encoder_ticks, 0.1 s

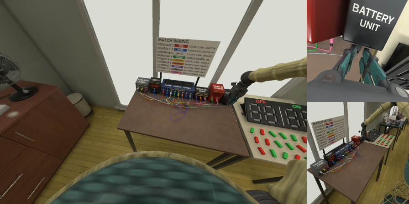R joints 132 44 5 88 -46 -47 12, 737 -592 74, 0 1 -100, -17 -99 0, 21. Torso joints 630. Base. Camera 130 3 697, 67 4 -74, 6 -100 0
3549,2554,2099,3053,1522,1519,2187,21,630,0,0,2048

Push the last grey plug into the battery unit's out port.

3621,2548,2061,3126,1509,1523,2219,21,630,0,0,2048
